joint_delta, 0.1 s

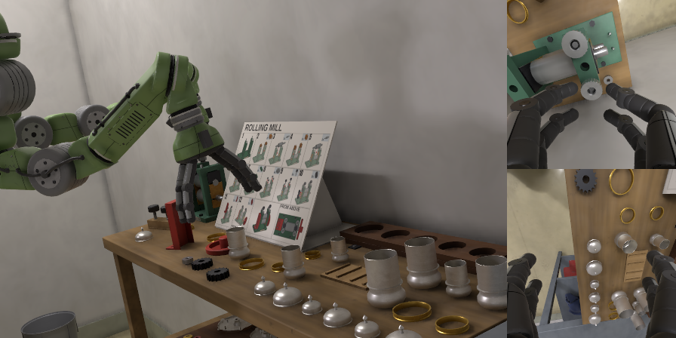R joints 45 -25 94 56 120 148 74, 380 -499 183, 14 -15 -98, 99 1 14, 126, tips 18 -74 147, 18 74 147, -18 74 147, -18 -74 147. L joints 0 43 34 35 54 -137 -56, 689 189 176, 10 -3 -99, 32 95 0, 32, tips 19 24 146, 18 -24 147, -18 -24 146, -18 24 147. Torso joints 699. Base. Camera -134 -1593 430, 47 87 -16, 85 -50 -17

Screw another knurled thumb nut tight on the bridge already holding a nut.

Ri500500500m500500500r500500500 L496493540449446533760501t500500500i500500500m500500500r500499500 B500500500
